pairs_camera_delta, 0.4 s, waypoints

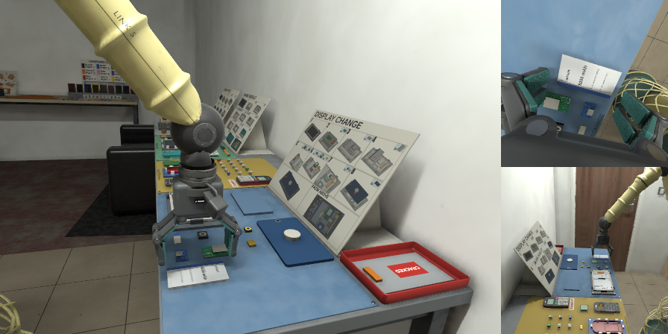R -99 160 557, -6 95 30, -95 4 -30, 112. Base. Camera 354, 5 -96 -29

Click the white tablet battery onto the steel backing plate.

position x=+2 y=+23 z=-12 rotation rx=-0.5 ry=+0.0 rz=+0.0 | base forward=+0 left=+0 turn_left=+0.0
